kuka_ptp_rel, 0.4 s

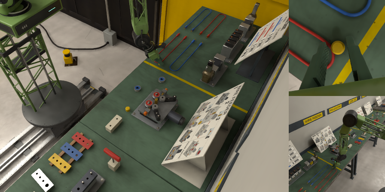R joints -19 63 112 -25 -27 4, 840 314 15, 40 34 -85, 64 -76 0, 33. Torso joints 870. Base. Camera 1310 -701 1040, -32 55 -77, 86 51 1

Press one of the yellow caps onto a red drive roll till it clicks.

PTP_REL {A1 -0.02, A2 0.30, A3 -0.19, A4 0.11, A5 -0.09, A6 -0.11}
